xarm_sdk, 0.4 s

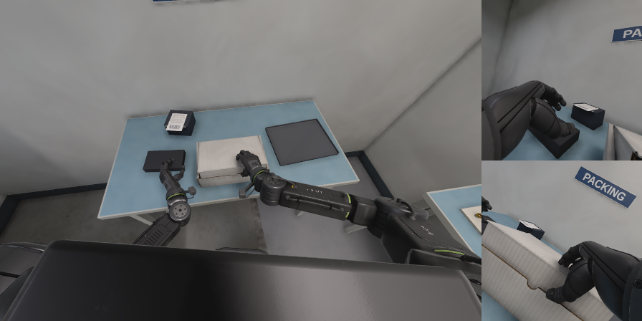R 450 26 115, 34 35 -87, 85 28 44, 49, tips 12 8 105, 17 68 105, 4 73 105, -10 71 102, -23 66 92. L 445 275 107, 93 -7 -36, -25 -84 -48, 33, tips 13 -17 105, 18 -63 105, 3 -63 105, -10 -62 102, -23 -64 92. Base. Head 4 58. Camera 121 5 680, 53 3 -85, 6 -100 0
right.set_servo_cartesian([450.5, 26.3, 115.0, 153.1, -11.9, 114.1])
right.set_gripper_position(521)
right.move_thumb(12.5, 8.4, 104.6)
right.move_index(17.5, 68.2, 105.1)
right.move_middle(3.5, 72.6, 105.3)
right.move_ring(-10.0, 71.2, 102.4)
right.move_little(-22.9, 65.6, 91.5)
left.set_servo_cartesian([445.3, 275.5, 106.5, -127.0, -53.3, -63.1])
left.set_gripper_position(353)
left.move_thumb(12.6, -16.6, 104.5)
left.move_index(18.0, -62.7, 105.5)
left.move_middle(3.1, -62.7, 105.4)
left.move_ring(-10.3, -62.3, 102.3)
left.move_little(-23.2, -64.5, 92.2)
base.move(0.0, 0.0, 0.0)
head.move(3.6, 57.8)

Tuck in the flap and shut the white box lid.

right.set_servo_cartesian([435.7, 23.2, 83.5, 155.7, -12.2, 114.2])
right.set_gripper_position(630)
right.move_thumb(12.6, 2.3, 104.6)
right.move_index(17.5, 74.1, 105.1)
right.move_middle(3.5, 77.6, 105.4)
right.move_ring(-10.1, 76.0, 102.4)
right.move_little(-23.0, 71.3, 91.6)
left.set_servo_cartesian([502.5, 307.1, 102.6, -121.7, -35.9, -74.9])
left.set_gripper_position(468)
left.move_thumb(12.6, -10.8, 104.4)
left.move_index(18.0, -68.0, 105.4)
left.move_middle(3.7, -68.0, 105.3)
left.move_ring(-10.3, -67.4, 102.3)
left.move_little(-23.1, -69.2, 92.0)
base.move(-0.1, 0.0, 0.0)
